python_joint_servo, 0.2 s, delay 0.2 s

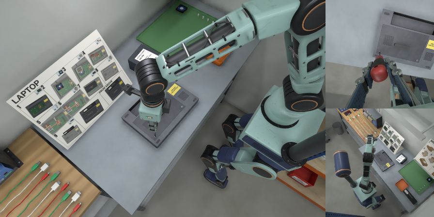R joints -28 24 24 94 -11 64 29, 376 360 194, 1 -1 -100, 44 -90 1, 31. Torso joints 356. Base. Camera 179 574 884, 27 -36 -89, -79 -61 0
arm.servo_j([-0.495, 0.426, 0.415, 1.634, -0.197, 1.123, 0.507])
arm.gripper.move(0.031)
torso.move(0.356)
base.move(0.000, 0.000, 0.000)

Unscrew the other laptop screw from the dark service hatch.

arm.servo_j([-0.357, 0.464, 0.595, 1.631, -0.284, 1.142, -0.371])
arm.gripper.move(0.000)
